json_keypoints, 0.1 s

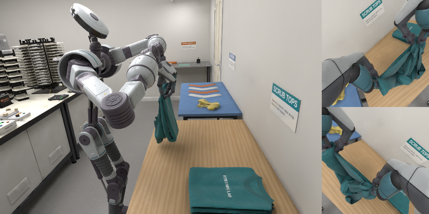R 470 -116 392, -21 -4 -98, 95 21 -21, 0, tips 22 45 153, 31 64 155, 6 62 153. L 466 97 394, -20 4 -98, -96 21 21, 0, tips 22 -46 153, 29 -66 155, 6 -63 153. Base. Camera 609 -1318 763, -13 93 -35, 99 11 -7
{"right": {"points": [494.9, -111.8, 509.6, 460.4, -118.5, 394.5, 479.5, -114.3, 390.2], "thumb": [22.3, 44.9, 153.0], "index": [30.8, 63.6, 155.3], "middle": [6.1, 61.6, 152.9]}, "left": {"points": [490.8, 92.1, 511.4, 456.9, 99.0, 396.1, 476.0, 94.8, 392.0], "thumb": [22.1, -46.3, 152.9], "index": [29.3, -65.6, 154.6], "middle": [6.3, -62.8, 153.0]}, "base": [0.0, 0.0, 0.000]}

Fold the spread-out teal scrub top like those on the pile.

{"right": {"points": [498.1, -112.2, 497.6, 463.5, -119.0, 382.5, 482.6, -114.8, 378.2], "thumb": [25.5, 80.8, 137.1], "index": [28.5, 36.4, 142.2], "middle": [7.1, 53.1, 147.6]}, "left": {"points": [493.8, 92.6, 499.4, 459.6, 99.6, 384.2, 479.2, 95.3, 379.9], "thumb": [25.9, -81.1, 136.7], "index": [28.7, -41.1, 142.8], "middle": [6.9, -53.2, 147.8]}, "base": [0.5, 0.0, 0.000]}
